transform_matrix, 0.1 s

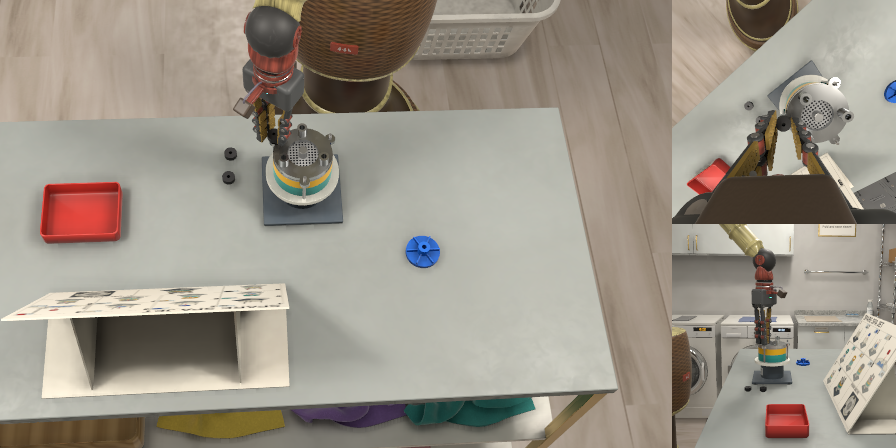R 560 -86 173, 0 0 -100, 40 92 0, 22. Base. Camera 1419 79 1522, -46 -2 -89, -14 99 5
matrix: -0.919 0.395 0.001 0.560 0.395 0.919 -0.001 -0.086 -0.001 -0.001 -1.000 0.173; gripper: 0.022
base: 0.000 0.000 0.000

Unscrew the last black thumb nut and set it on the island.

matrix: -0.919 0.395 0.000 0.560 0.395 0.919 -0.002 -0.086 0.000 -0.002 -1.000 0.179; gripper: 0.013
